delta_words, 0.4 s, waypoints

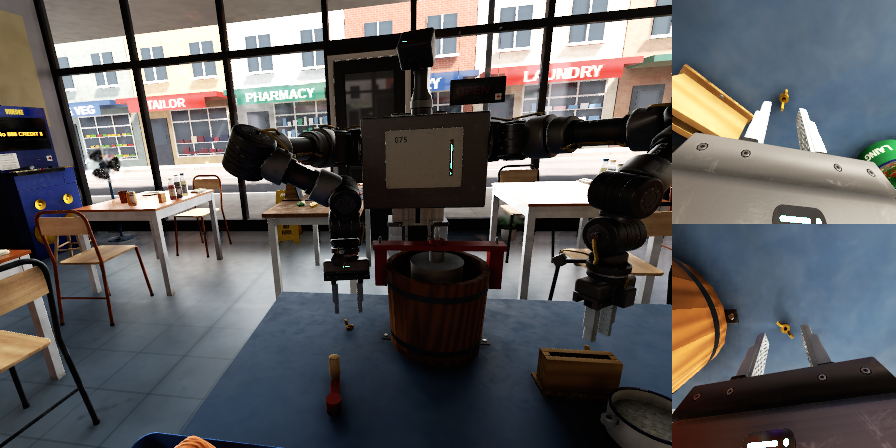R 9 421 762, 0 98 -22, -100 0 0, 46. L 512 420 612, 0 100 0, 93 0 37, 36. Base. Camera 482, -1 26 97, 100 5 0

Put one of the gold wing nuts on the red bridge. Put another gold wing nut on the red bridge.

R down 45 away 1 tipaway 0 close 40 L down 47 tipaway 0 close 36 B500500500
